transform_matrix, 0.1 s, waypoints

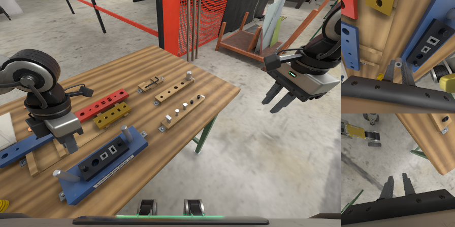R 360 -292 1012, 0 0 -100, 97 24 0, 24. L 259 277 956, -25 19 -95, -59 -81 0, 19. Base. Head 0 52. Camera 115 0 1284, 62 0 -79, 0 -100 0
right matrix: -0.244 0.970 0.000 0.360 0.970 0.244 0.000 -0.292 0.000 0.000 -1.000 1.012; gripper: 0.024
left matrix: 0.770 -0.589 -0.247 0.259 -0.559 -0.808 0.185 0.277 -0.308 -0.005 -0.951 0.956; gripper: 0.019
base: 0.000 0.000 0.000
head: 0.001 0.908

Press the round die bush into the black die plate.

right matrix: -0.241 0.971 0.002 0.360 0.971 0.241 -0.002 -0.291 -0.002 0.002 -1.000 1.012
left matrix: 0.811 -0.522 -0.265 0.227 -0.496 -0.853 0.162 0.224 -0.310 0.001 -0.951 0.951; gripper: 0.000
head: 0.003 0.904
